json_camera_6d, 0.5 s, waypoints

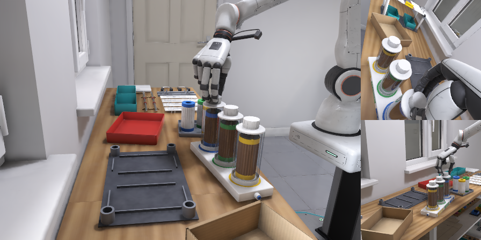R 119 -83 1019, -3 94 34, -49 28 -82, 34, tips 21 38 176, 35 93 178, 8 94 177, -15 61 79, -31 59 72. Base. Camera 484, 3 -94 -33
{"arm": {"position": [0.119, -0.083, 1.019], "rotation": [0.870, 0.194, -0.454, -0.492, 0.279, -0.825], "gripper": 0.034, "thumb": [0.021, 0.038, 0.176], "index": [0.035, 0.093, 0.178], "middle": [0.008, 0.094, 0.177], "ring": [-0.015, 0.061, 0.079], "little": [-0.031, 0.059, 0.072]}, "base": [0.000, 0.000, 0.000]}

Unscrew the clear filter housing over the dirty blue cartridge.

{"arm": {"position": [0.118, -0.082, 1.019], "rotation": [0.931, -0.099, 0.352, 0.364, 0.318, -0.875], "gripper": 0.019, "thumb": [0.025, 0.078, 0.162], "index": [0.031, 0.074, 0.172], "middle": [0.008, 0.077, 0.170], "ring": [-0.015, 0.061, 0.080], "little": [-0.030, 0.059, 0.073]}, "base": [0.000, 0.001, -0.001]}
